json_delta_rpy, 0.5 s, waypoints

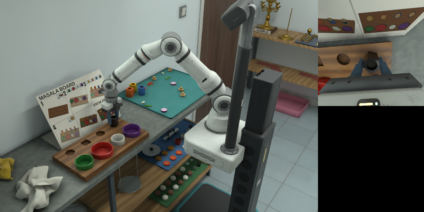R 532 332 69, 0 0 -100, 0 -100 0, 44. Base. Camera -558 1334 1043, 52 -68 -52, -79 -61 1

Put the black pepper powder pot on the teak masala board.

{"arm": {"position": {"x": 0.5, "y": 0.3, "z": -11.5}, "grip": 0.31}, "base": {"forward": 0.2, "left": -0.1, "turn_left": 0.0}}
